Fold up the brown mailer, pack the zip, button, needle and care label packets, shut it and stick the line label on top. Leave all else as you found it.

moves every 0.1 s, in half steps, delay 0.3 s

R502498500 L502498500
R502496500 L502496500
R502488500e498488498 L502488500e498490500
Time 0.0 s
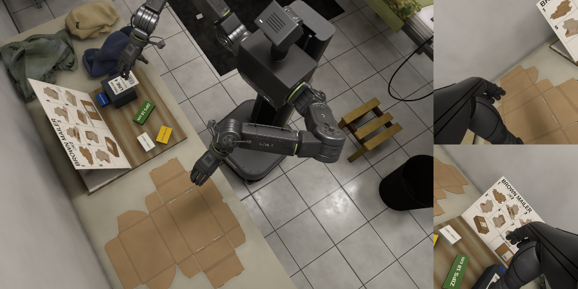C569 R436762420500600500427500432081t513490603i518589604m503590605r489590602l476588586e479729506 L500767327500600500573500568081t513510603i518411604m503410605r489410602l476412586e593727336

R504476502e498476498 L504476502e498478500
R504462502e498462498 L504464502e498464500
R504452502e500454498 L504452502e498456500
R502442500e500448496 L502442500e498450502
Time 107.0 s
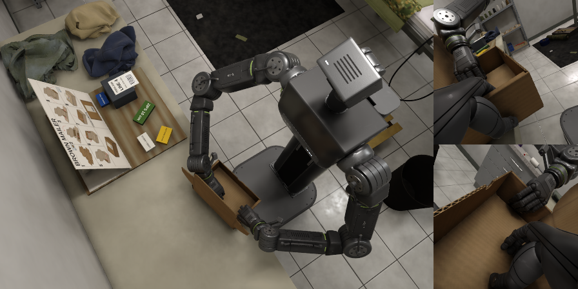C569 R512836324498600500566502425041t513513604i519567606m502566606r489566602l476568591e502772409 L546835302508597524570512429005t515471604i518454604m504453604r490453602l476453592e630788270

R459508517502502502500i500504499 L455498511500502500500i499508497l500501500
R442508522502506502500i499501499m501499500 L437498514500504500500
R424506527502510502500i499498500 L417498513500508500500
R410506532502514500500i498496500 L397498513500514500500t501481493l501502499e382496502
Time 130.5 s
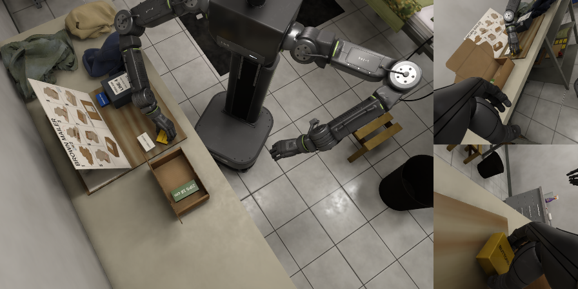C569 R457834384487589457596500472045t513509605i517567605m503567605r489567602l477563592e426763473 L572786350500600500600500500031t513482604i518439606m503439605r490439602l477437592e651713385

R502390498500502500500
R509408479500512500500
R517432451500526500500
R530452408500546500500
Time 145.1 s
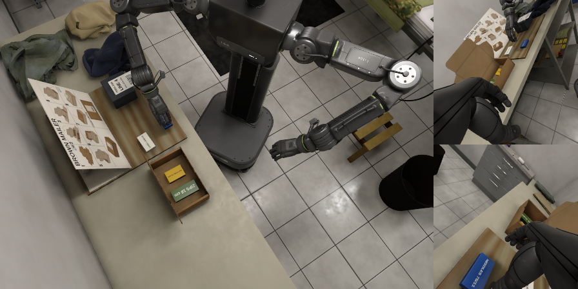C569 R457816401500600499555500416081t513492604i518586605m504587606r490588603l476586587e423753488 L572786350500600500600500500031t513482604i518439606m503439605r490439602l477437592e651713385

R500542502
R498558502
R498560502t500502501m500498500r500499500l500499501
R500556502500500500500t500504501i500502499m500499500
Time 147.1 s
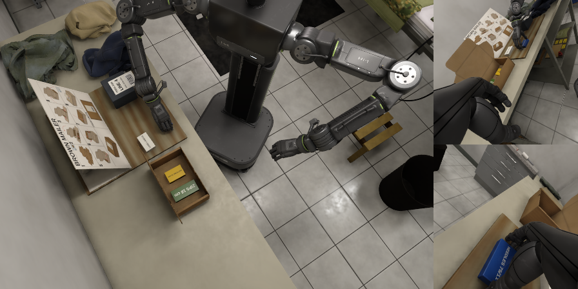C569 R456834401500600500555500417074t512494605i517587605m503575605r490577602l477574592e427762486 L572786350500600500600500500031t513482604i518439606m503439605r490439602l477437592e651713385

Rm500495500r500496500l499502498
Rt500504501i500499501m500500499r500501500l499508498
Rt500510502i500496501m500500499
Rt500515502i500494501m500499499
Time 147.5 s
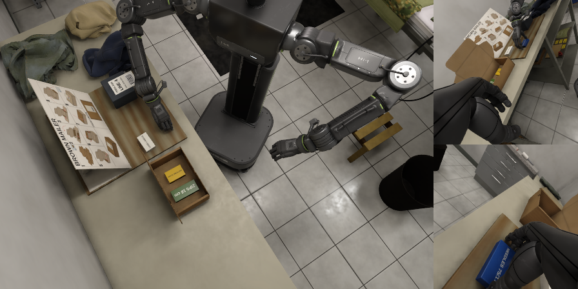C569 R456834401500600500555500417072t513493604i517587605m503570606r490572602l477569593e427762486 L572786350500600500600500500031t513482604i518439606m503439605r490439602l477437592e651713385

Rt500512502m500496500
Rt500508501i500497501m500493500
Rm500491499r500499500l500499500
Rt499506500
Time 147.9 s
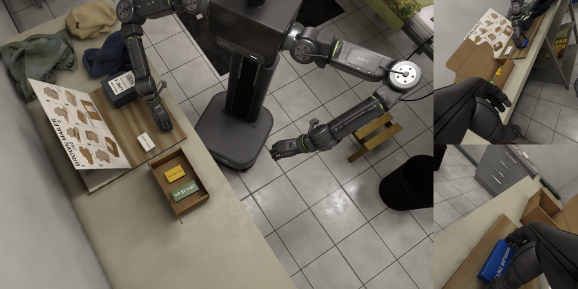C569 R456834401500600500555500417065t513500606i517581606m503574605r490575602l477576591e427762486 L572786350500600500600500500031t513482604i518439606m503439605r490439602l477437592e651713385

Rm501492499
Ri500499500
hold
hold
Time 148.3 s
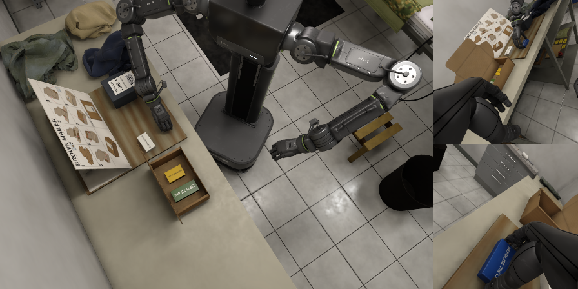C569 R456834401500600500555500417064t513500605i517580607m503573605r490574602l477575591e427762486 L572786350500600500600500500031t513482604i518439606m503439605r490439602l477437592e651713385

R500498502t499509501i500499500m500492499
R500496502r500499500
Rl500499500
R500496502
R500496502t499509501m501491499
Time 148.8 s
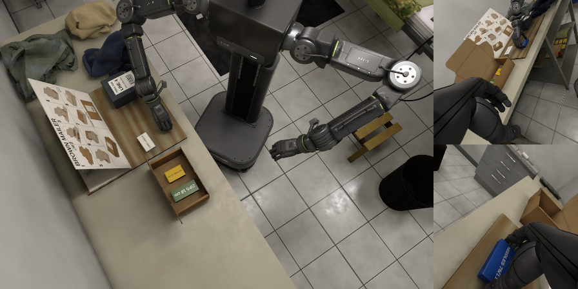C569 R456834401500600500555500417063t513500605i517579607m503573605r490574602l477575591e427762486 L572786350500600500600500500031t513482604i518439606m503439605r490439602l477437592e651713385

hold
R502496500
R502494500
R502482502
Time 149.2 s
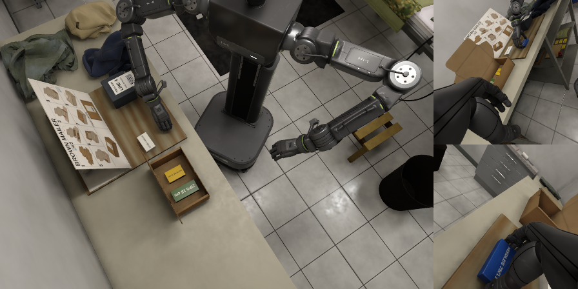C569 R456833401500600500555500417063t513500605i517578607m503573605r490574602l477574591e426762486 L572786350500600500600500500031t513482604i518439606m503439605r490439602l477437592e651713385

R500470502
R500456502
R500450502
R500462502
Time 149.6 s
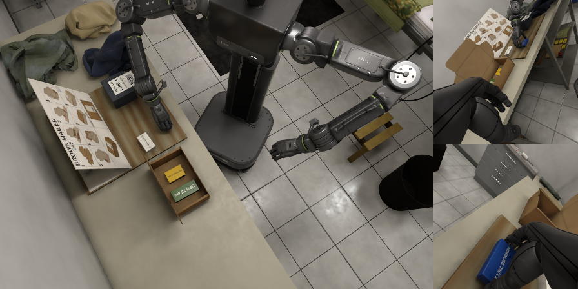C569 R456831401500600500555500417063t513500605i517578607m504573605r490574602l477574591e426760486 L572786349500600500600500500031t513482604i518439606m503439605r490439602l477437592e651713385

hold
hold
hold
R500498502
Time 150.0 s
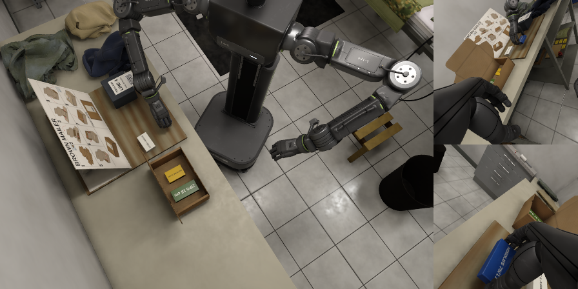C569 R456824401500600500555500416063t513500605i517578607m504573605r490574602l477574591e424757487 L572786350500600500600500500031t513482604i518439606m503439605r490439602l477437592e651713385

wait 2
R502476502
R502454502
R500438502
R502438498
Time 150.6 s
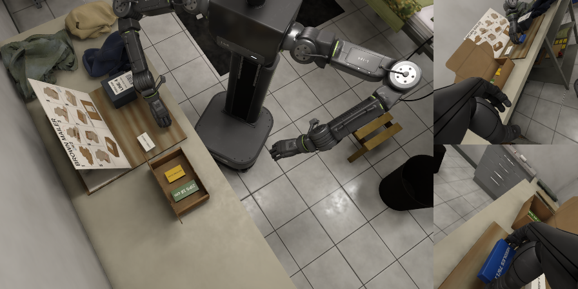C569 R456824401500600500555500417063t513500605i517578607m504573605r490574602l477574591e424757487 L572786350500600500600500500031t513482604i518439606m503439605r490439602l477437592e651713385

R506446476
R512456447
R520464405500502500500
R529470370
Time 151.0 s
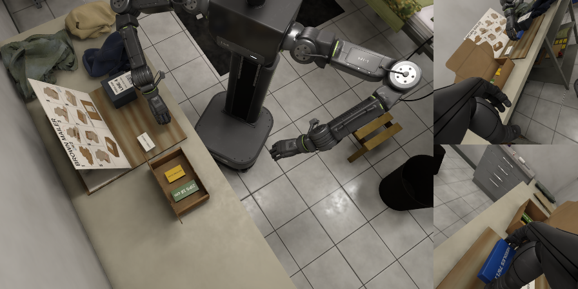C569 R456814400500600500555500416063t513500605i517578607m504573605r490574602l477574591e422753487 L572786350500600500600500500031t513482604i518439606m503439605r490439602l477437592e651713385

R534478352500504500500
R536486346
R536496344498504500500
R536506342498504500500
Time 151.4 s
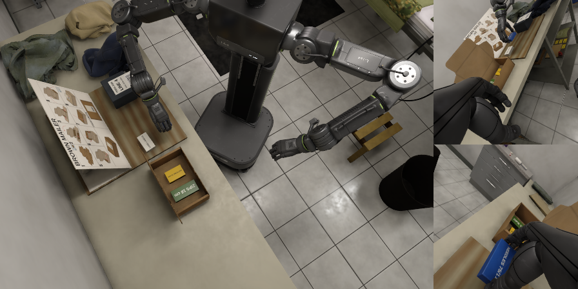C569 R460808382500600500554500416063t513500605i517578607m504573605r490574602l477574591e426763468 L572786350500600500600500500031t513482604i518439606m503439605r490439602l477437592e651713385

R534516354
R530524376498502502500
R519538419498502502500
R509550460
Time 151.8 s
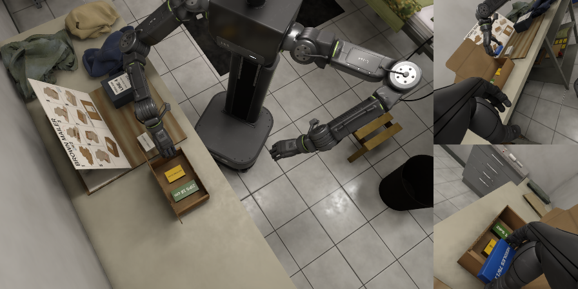C569 R467808351501600501552500415063t513500605i517578607m504573605r490574602l477574591e436768441 L572786349500600500600500500031t513482604i518439606m503439605r490439602l477437592e651713385

R501570490e525516488
R498582502e522520495
R498576504
R500562502
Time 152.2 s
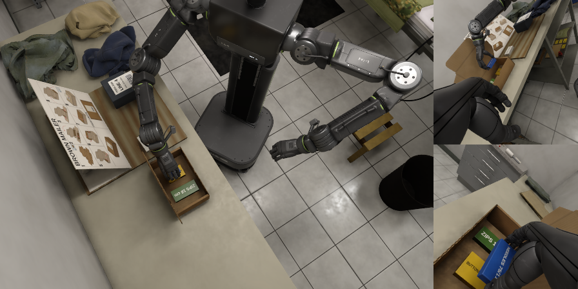C569 R469815339501600501552501415063t513500605i517578607m504573605r490574602l477574591e444769432 L572786349500600501600500500031t513482604i518439606m503439605r490439602l477437592e652712385

R502544502
R500532502t499506500m500494499
Rt500502500m500498500
R498506504t500499500m500501500r500501500
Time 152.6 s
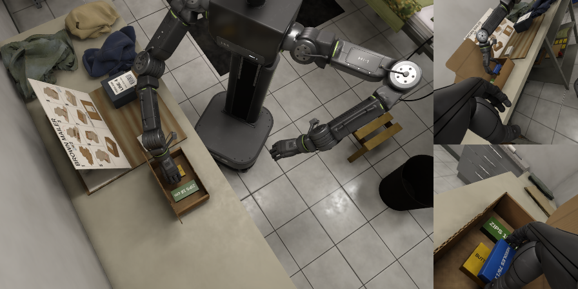C569 R469828339500600500552500414063t513500605i517578607m504573605r490574602l477574591e448772431 L572786349500600500600500500031t513482604i518439606m503439605r490439602l477437592e652713385

Ri500502500r500502500l500502500
Rt500499501i500501500m500501500l500501500
Ri500499500l500501500
Ri500496500
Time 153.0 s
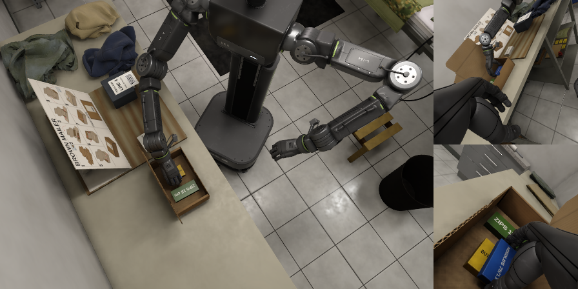C569 R469831339500600500552500414065t513498605i517578607m504574605r490574602l477574591e449773431 L572786349500600500600500500031t513482604i518439606m503439605r490439602l477437592e652713385

hold
Rt500501500
hold
Rt500502500
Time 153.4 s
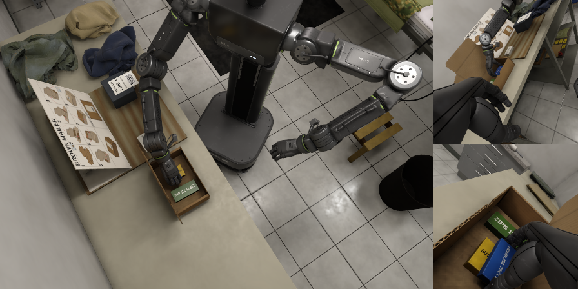C569 R469831340500600500552500414066t513497605i517576607m504575605r490575602l477576591e448773431 L572786349500600500600500500031t513482604i518439606m503439605r490439602l477437592e652713385

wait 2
Rt500498500i500502500m500501500r500502500l500502499
Rm500502500
Rt500498500
Ri500501500m500502500r500502500l501500500
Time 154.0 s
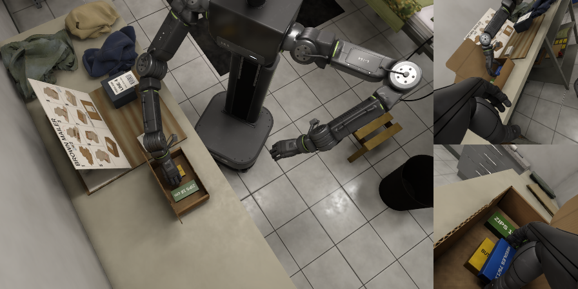C569 R469831339500600500552500414065t513498605i517576607m504575605r490575602l477576591e448773431 L572786349500600500600500500031t513482604i518439606m503439605r490439602l477437592e652713385

Rt500499500i500504499m500507500r500508500l501503499
Ri500505499m500508500l500506498
Rt500497499i500507499m500508500r500508500l500507497
Rt500497499m500505500l499506497
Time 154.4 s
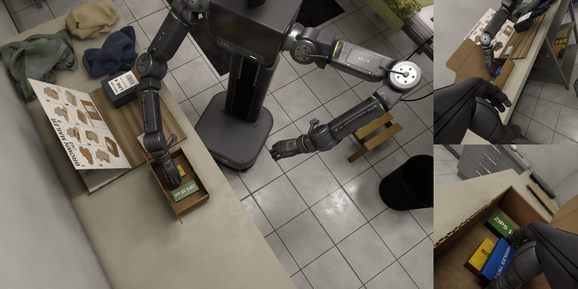C569 R469831339500600500552500414070t513496605i517579607m504578605r490579603l477578590e448773431 L572786349500600500600500500031t513482604i518439606m503439605r490439602l477437592e652713385

hold
Ri500501500
R498480502t500499500
R498448502
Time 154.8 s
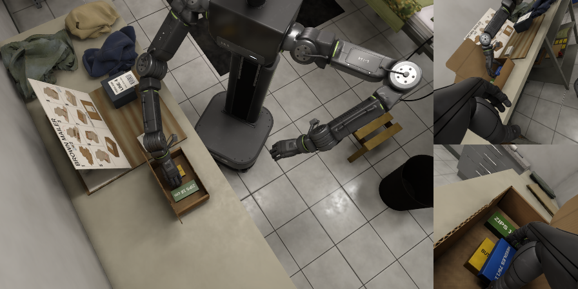C569 R469831339500600500552500414080t513493604i517585606m504586606r490587603l477584588e448773431 L572786349500600500600500500031t513482604i518439606m503439605r490439602l477437592e652713385

R498420504
R500406504
R493412512500500502500t500497499i500503499m500503500r500503499l500504498
R480428525498498504500
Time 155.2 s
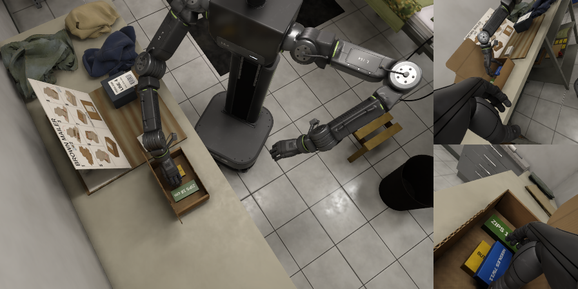C569 R469824339500600500552500414081t513492604i517586605m504587606r490587603l477584588e446771432 L572786349500600501600500500031t513482604i518439606m503439605r490439602l477437592e652713385

R459446551495496508500t500495497i500505497m500506498r500506498l500505497
R430460582491494511500t500495497i500505497m500505497r500505498
R413474605489494515500t500495497i500506497m500505497r500505497l500505496
R406488614489492517500t500496498m500504498r500504498l500505496
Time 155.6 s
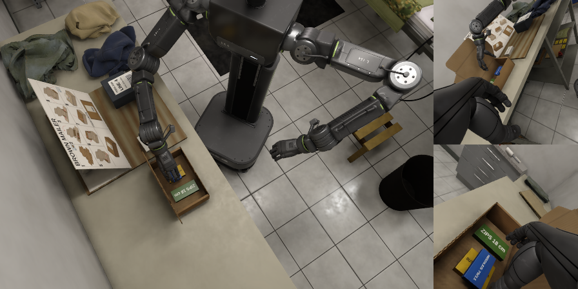C569 R466810343497600498552500415081t513489603i517589604m504590605r490590602l477588586e439767436 L572786349500600501600500500031t513482604i518439606m503439605r490439602l477437592e651713385

R406506614489492517500t500497499l500503498
R406524612489492517500e456466623
R420534595491492513500l499502498
R446536567495494510500l499502498
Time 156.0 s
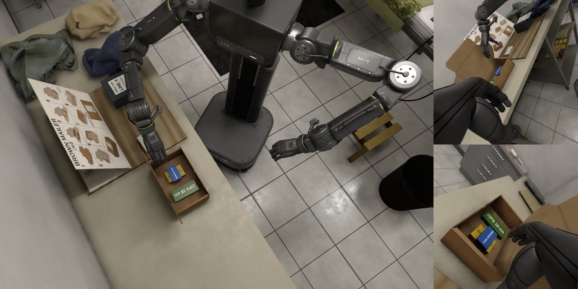C569 R450807362487599491556499417081t513484600i517595601m504595602r490596599l477591584e428764457 L572786350500600500600500500031t513482604i518439606m503439605r490439602l477437592e652713385

R469530538498498506500
R489524517
R498516506l500502499
R500508502
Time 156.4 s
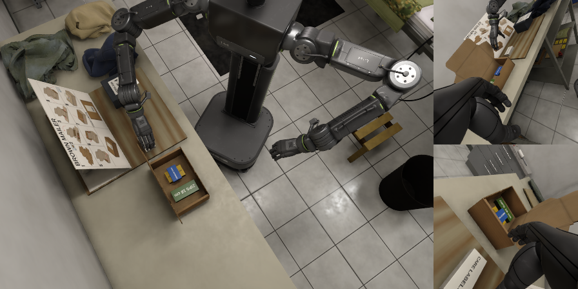C569 R438813375481597485559499419081t513483600i517595601m504596602r490596599l477591583e424760471 L572786350500600500600500500031t513482604i518439606m503439605r490439602l477437592e652713385

hold
hold
hold
R500520502
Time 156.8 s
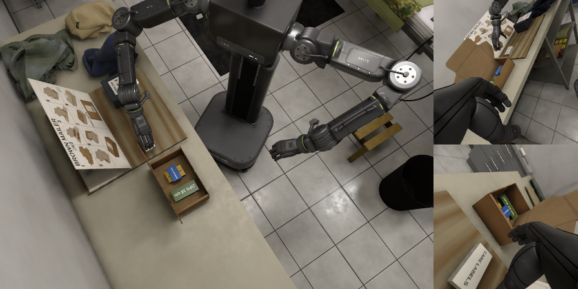C569 R438815375481597486559500419081t513483600i517595601m504596602r490596599l477593582e424761472 L572786349500600500600500500031t513482604i518439606m503439605r490439602l477437592e651713385

R500540502
R500554502
R500556502t500502501i500498501r500498501l500499501
R500554502t500506502i500496502m500498501
R500550504t500503502r500497501l500497502
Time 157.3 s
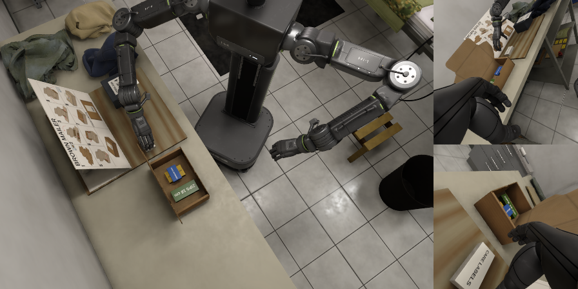C569 R438820375481597486559500419081t513483600i517595601m504596602r490596599l477593582e426763471 L572786350500600500600500500031t513482604i518439606m503439605r490439602l477437592e651713385

R500542504t500502501m500499500r500497502
R500534502t500505501i500496501m500498500r500498501
R500522502t500502500i500499500m500499500
Rt500499500i500501500m500498502
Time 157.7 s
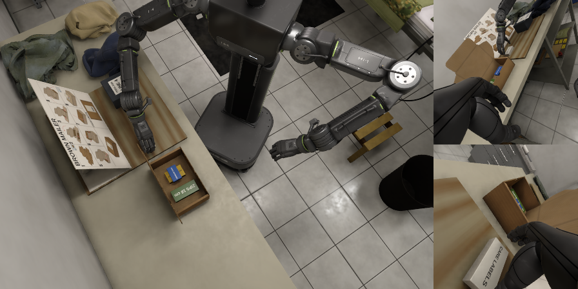C569 R438829375481597486559500419081t512487602i517591603m504594603r490594600l477591584e428767470 L572786350500600500600500500031t513482604i518439606m503439605r490439602l477437592e651713385

Rt500497500
Rt500499501i500499501m500499501r500498501l500498501
Rt500505502i500494502m500494501r500496501l500497502
Rt500506502i500494502r500496501
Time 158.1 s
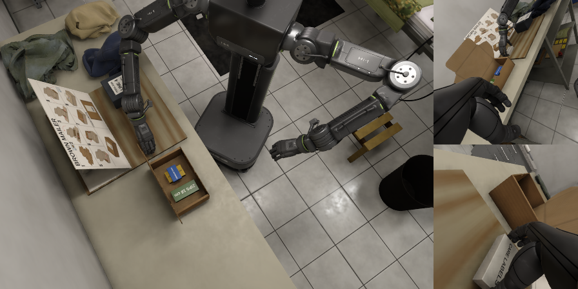C569 R438833375481597486559500419081t512488602i517591603m504593604r490592601l477590584e429768470 L572786349500600500600500500031t513482604i518439606m503439605r490439602l477437592e651713385

Rr500496501
Rt500499500m500495501r500494500l500498501
Rm500494500
Rr500495500
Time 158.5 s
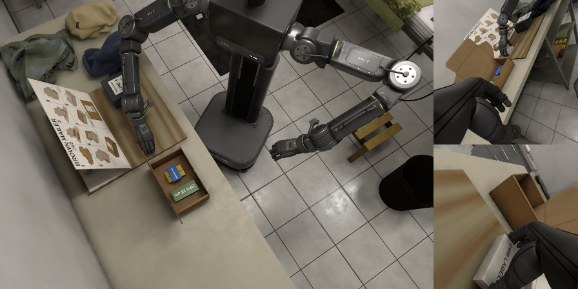C569 R438833375481597486559500419081t513491604i517587605m504587605r490589602l477587586e429768470 L572786350500600500600500500031t513482604i518439606m503439605r490439602l477437592e651713385

Rm500495500r500495500
Rt500505501i500498500m499500500l500498501
Rt500510503i500496501l500494503
Rt500515503i500494501m500499500
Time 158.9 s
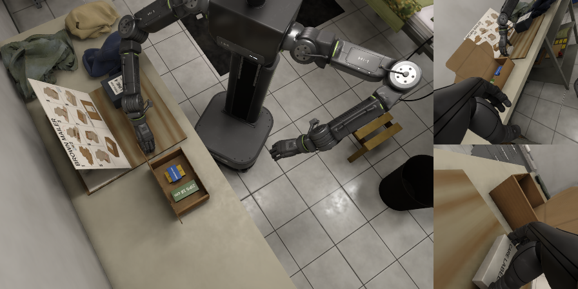C569 R438833375481597486559500419081t513489603i517586605m504582605r490583602l477585587e429768470 L572786349500600500600500500031t513482604i518439606m503439605r490439602l477437592e651713385

Rt499513503m501497500
Rt499514503i500493501m501494500r500497501l500497501
Ri500493501m500494500r500496501l500498501
hold
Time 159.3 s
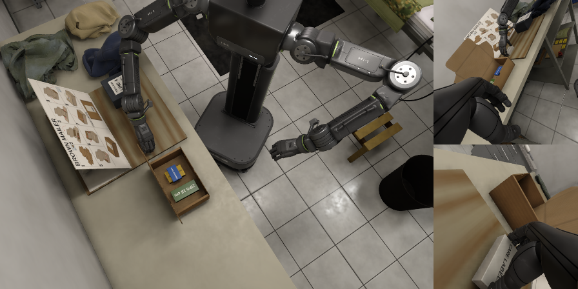C569 R438833375481597486559500419078t513493604i517583606m503583605r490582602l477580590e429768470 L572786350500600500600500500031t513482604i518439606m503439605r490439602l477437592e651713385

Rr500497500
Rm500496500
hold
R500492502
R500460502
R500422502
R500398502
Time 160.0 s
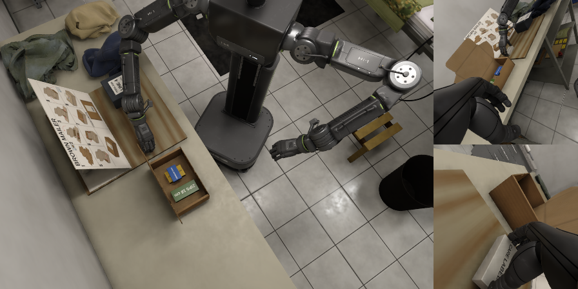C569 R438833375481597486559500419077t513492604i517582606m503582605r489582602l477578591e429768470 L572786350500600500600500500031t513482604i518439606m503439605r490439602l477437592e651713385

R504394500
R521412487500508500500
R544432471500520500500
R580454443502536500500
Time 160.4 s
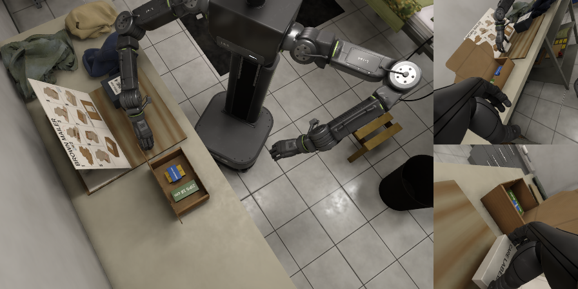C569 R438820375480597486559500419077t513492604i517582606m503582605r489582602l477578591e425762472 L572786350500600500600500500031t513482604i518439606m503439605r490439602l477437592e651713385

R602464416500548500500
R607478399498554500500
R600488388498556500500
R596500378498556500500
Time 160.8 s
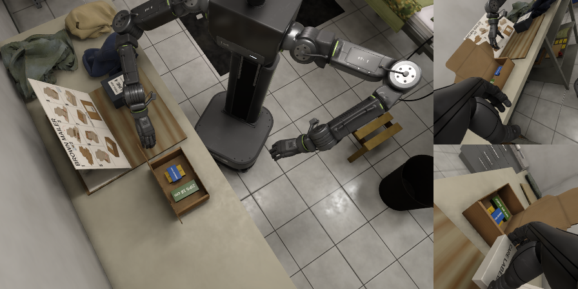C569 R447808369478597490547501411077t513492604i517582606m503582605r489582602l477578591e428766462 L572786350500600500600500500031t513482604i518439606m503439605r490439602l477437592e651713385

R595504370498558500500
R595510368498558500500t498512502r501496501e624500348
R590514378500554502500e612464355
R573516399500544502500e594448380
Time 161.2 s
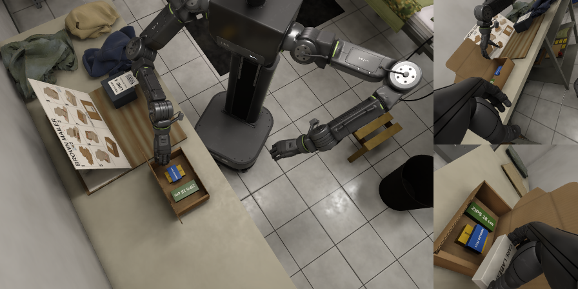C569 R464807348477597497513500401077t513492604i517582606m503582605r489582602l477578591e445775437 L572786349500600500600500500031t513482604i518439606m503439605r490439602l477437592e651713385

R551520425498532502500e582458413
R527534458498520502500t499512503r500498500
R511552483
R502572498498502500500
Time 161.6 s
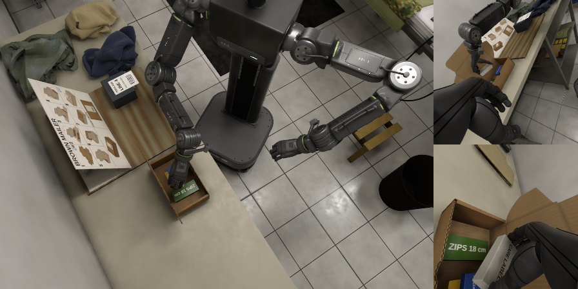C569 R480810325477597506479501402077t512492604i517582606m503582605r490581602l477578591e463768415 L572787349500600501600500500031t513482604i518439606m503439605r490439602l477437592e651713385

R500584502
R500576504e522508497
R500560504e514498493
R498542504t500512503i500495501r501497500e509494491
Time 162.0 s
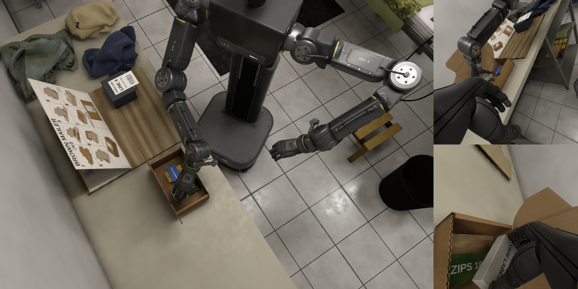C569 R481820323477597506475500403078t512492604i517582606m503582605r490582602l477578591e470770413 L572786350500600500600500500031t513482604i518439606m503439605r490439602l477437592e651712385

R498528504t500509502i500496500m500497500r500498500e507494490
R498514502t500503501i500499500m500499500r500499500
Rt500499500i500501500m500501500r500501500
Rm500502500r500502500l500501499
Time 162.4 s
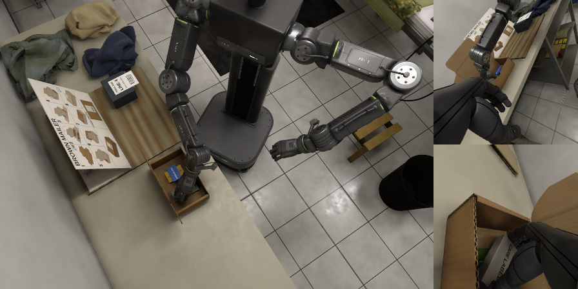C569 R482831323477597506476500403078t512491604i517582606m503582605r490582602l477578591e472769412 L572786349500600500600500500031t513482604i518439606m503439605r490439602l477437592e651713385

R500502504t500499499i500502500m500502500r500502500l500502499
Rt500499499i500502500m500503500r500503500l500503499
Rt500497499i500503500m500503500r500504500l500504499
Rm500503500r500503500
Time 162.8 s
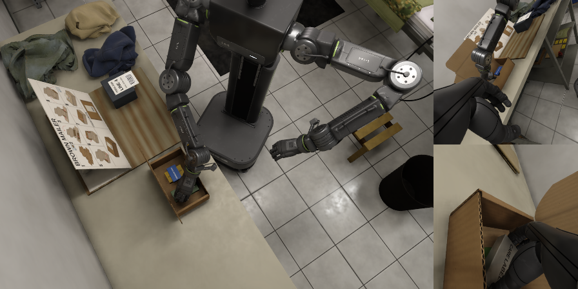C569 R482832323477597506476500403081t512489603i517584605m503583605r490583602l477578590e472769412 L572786349500600500600500500031t513482604i518439606m503439605r490439602l477437592e651713385

Rt500499500
Rt500503501
hold
hold
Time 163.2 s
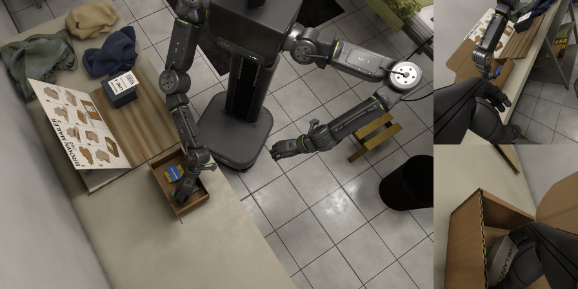C569 R482832323477597506476500403081t511486602i517587605m503587605r490587602l477581589e472769412 L572786349500600500600500500031t513482604i518439606m503439605r490439602l477437592e651713385

R500462502t501502501
R498424502
R498400502r500501500
R497402508500498500500t501502501i500499500m500498500r500499500l500504498
R498420526500490498500i501500500m500499500
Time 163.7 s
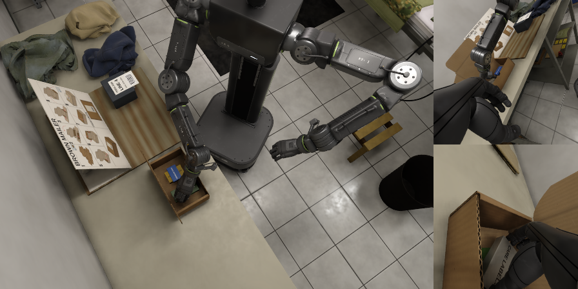C569 R482824323477597506476500403081t512490603i517586605m503587605r490587602l477581589e469768412 L572786349500600501600500500031t513482604i518439606m503439605r490439602l477437592e651713385

R499442552500476494500t500507502i500498501m500497501r500494500l500499500e427498537
R496460594499454488500t500504501i500499499m500495500e393508577
R495470630497436482500t500507500i500496499m500495500r500494500l500496502
R496474652497426478500t500504500i500493499m500496500r500494500l500497501
